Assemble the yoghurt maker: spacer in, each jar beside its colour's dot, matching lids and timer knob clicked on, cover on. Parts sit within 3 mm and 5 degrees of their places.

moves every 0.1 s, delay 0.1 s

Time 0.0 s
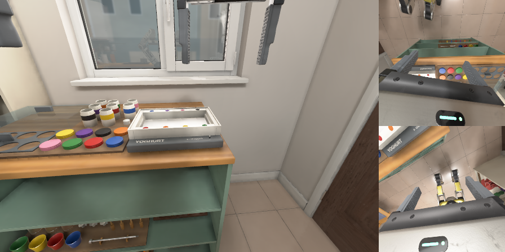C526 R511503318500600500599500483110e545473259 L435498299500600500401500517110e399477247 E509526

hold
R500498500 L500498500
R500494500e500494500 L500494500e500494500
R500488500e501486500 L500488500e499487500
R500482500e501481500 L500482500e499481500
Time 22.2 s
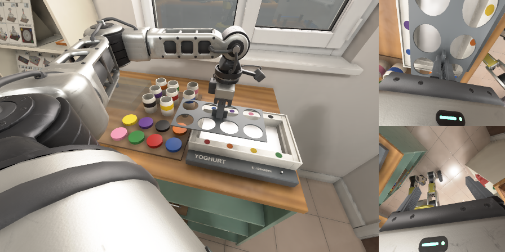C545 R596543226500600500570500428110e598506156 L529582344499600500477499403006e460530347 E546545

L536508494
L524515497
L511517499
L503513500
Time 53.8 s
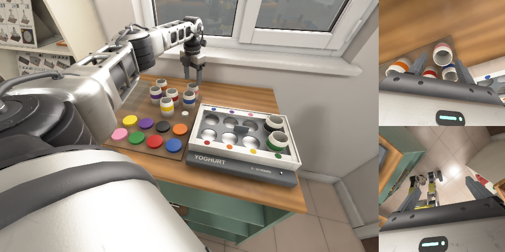C545 R596544226500600500570500428110e598506156 L502588412503600503566500425068e465532347 E546545

hold
hold
L500506498
L500513496
L500520497
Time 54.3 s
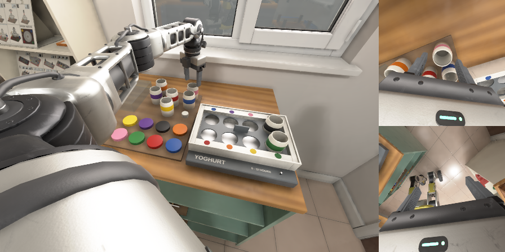C545 R596544226500600500570500428110e598506156 L502591411503600503567500425068e464534347 E546545

L500522499
L500518499500501500500
L500511499
L500505500
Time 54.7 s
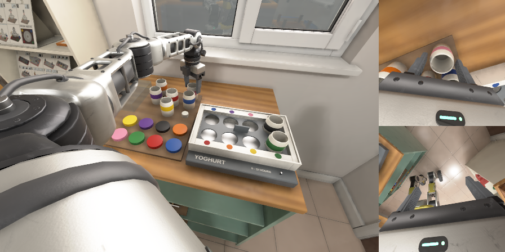C545 R596544226500600500570500428110e598506156 L502598410503600503566500425068e464537347 E546545

hold
hold
L500500500500500500475
hold
hold
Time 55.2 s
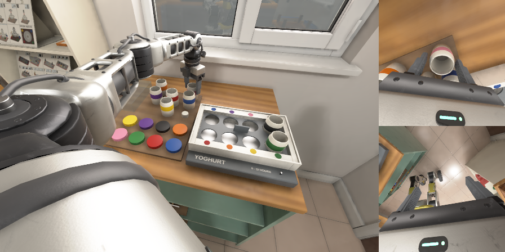C545 R596544226500600500570500428110e598506156 L502599410503600503566500425056e464537347 E546545

hold
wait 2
L500494500
L500486500
L500473500
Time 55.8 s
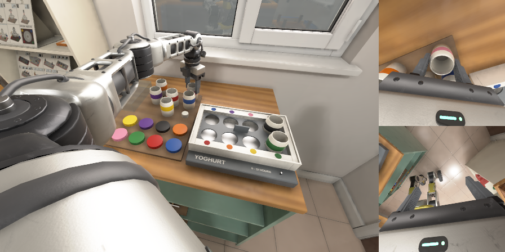C545 R596544226500600500570500428110e598506156 L502597410503600503566500425055e463536347 E546545

L501462498
L505455494
L511455488
L519462479
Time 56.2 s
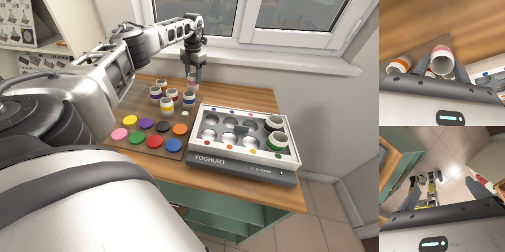C545 R596544226500600500570500428110e598506156 L504580408503600503566500425055e461528347 E546545

L525471471
L529482466
L532490464
L533494463
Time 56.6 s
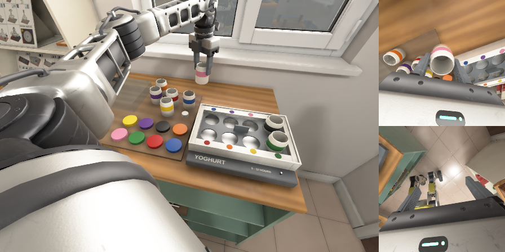C545 R596544226500600500570500428110e598506156 L513569397503600503566501425055e459526347 E546545

L533496462
L533496462
L533496462
L533496462
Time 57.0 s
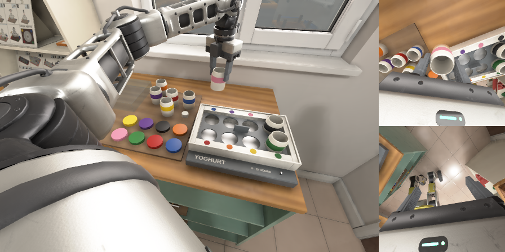C545 R596544226500600500570500428110e598506156 L528567381503600503566500425055e463525347 E546545

L533497462
L533497462e523494497
L533497463
L531499466
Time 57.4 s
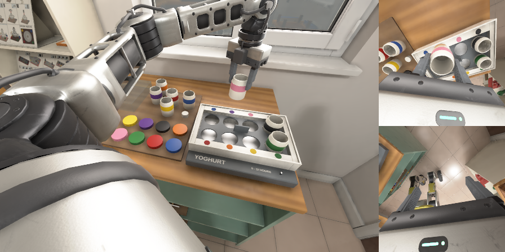C545 R596544226500600500570500428110e598506156 L542566364503600503566500425055e472524346 E546545

L527504470
L518514479
L510522488
L504520495
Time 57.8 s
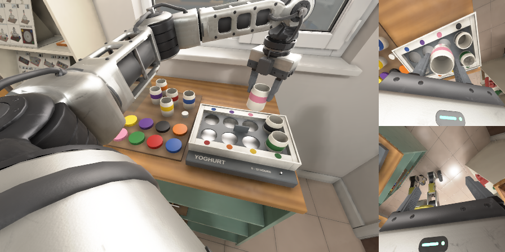C545 R596544226500600500570500428110e598506156 L554570351503600503566500425055e482526344 E546545

L501514498
L500506500
hold
hold
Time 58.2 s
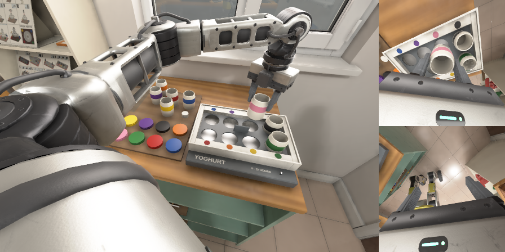C545 R596544226500600500570500428110e598506156 L555575350503600503566500425055e482528344 E546545

L500500500
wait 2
L500506500
L500513501
L500521501
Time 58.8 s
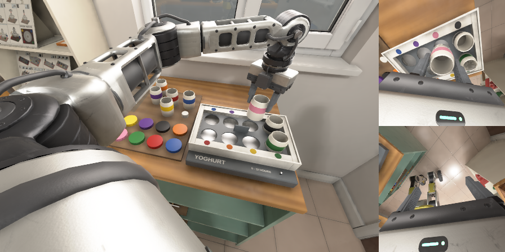C545 R596544226500600500570500428110e598506156 L555578350503600503566500425055e482529344 E546545

L500526500
L500524500
L500519500
L500517500
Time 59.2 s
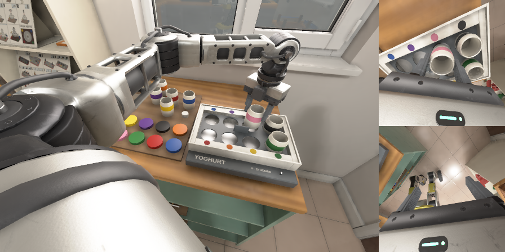C545 R596544226500600500570500428110e598506156 L555588350503600503566500425055e481534344 E546545

L500517500
L500514500
L500509500
L500504500
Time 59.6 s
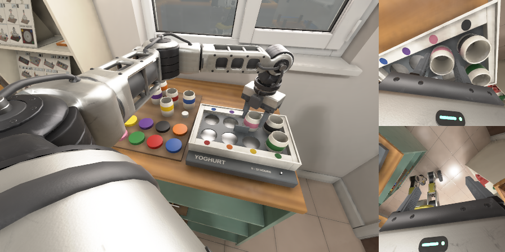C545 R596544226500600500570500428110e598506156 L555594350503600503566500425055e481536344 E546545

hold
hold
L500500500500500500510
L500500500500500500509
hold
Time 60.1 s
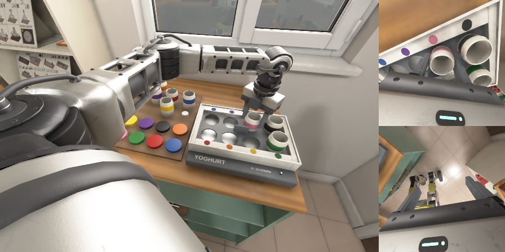C545 R596544226500600500570500428110e598506156 L555594350503600503566500425065e481536344 E546545

hold
L500497500
L500490500
L499478500
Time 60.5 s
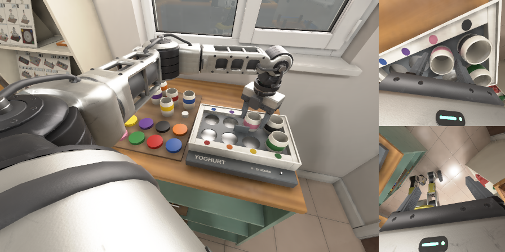C545 R596544226500600500570500428110e598506156 L555592350503600503566500425064e481536344 E546545

L498467500
L490466504
L478476508
L466489513499500501504
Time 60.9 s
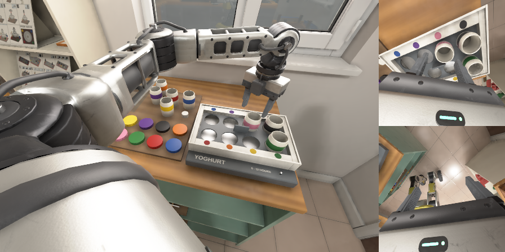C545 R596544226500600500570500428110e598506156 L550579352503600503566500425064e476530346 E546545

L456498517
L450503518
L448504519499500501500
L449504519
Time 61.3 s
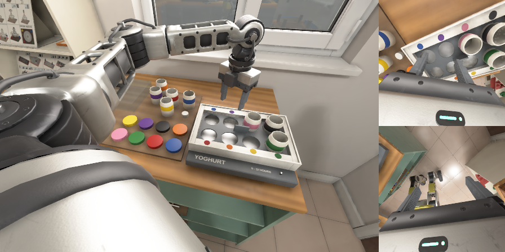C545 R596544226500600500570500428110e598506156 L529580360503600502566500425066e457531347 E546545

L449504519499500501500
L449504519
L449503519
L450503519499500501500
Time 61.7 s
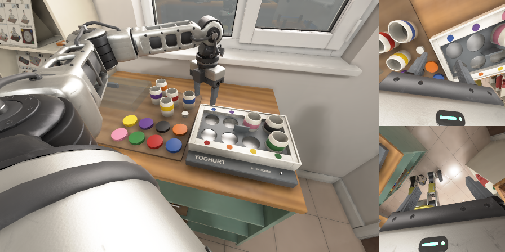C545 R596544226500600500570500428110e598506156 L506581368502600501566500425068e438531343 E546545

L450504519
L450504519
L450503519500500501500
L456505516
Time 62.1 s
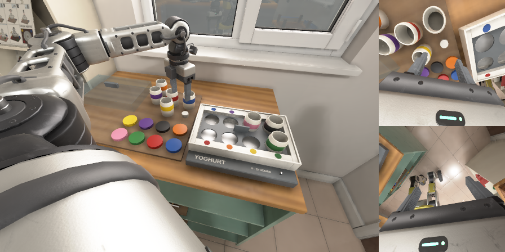C545 R596544226500600500570500428110e598506156 L487583375501600500566500425068e426531339 E546545

L466507513
L478509508500500501500
L490512503
L498510501
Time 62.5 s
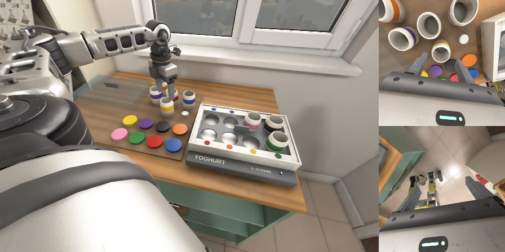C545 R596544226500600500570500428110e598506156 L474587380500600500566500425068e418531334 E546545

L500505500
hold
L500500500
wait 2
L501506500
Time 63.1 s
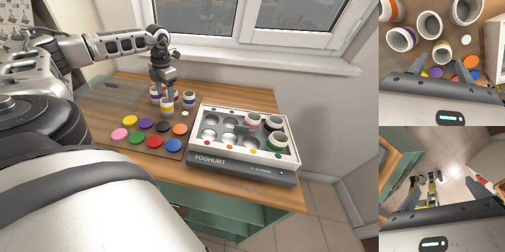C545 R596544226500600500570500428110e598506156 L474588380500600500566500425068e418531334 E546545

L501513500
L500520500
L500522500
L500518500
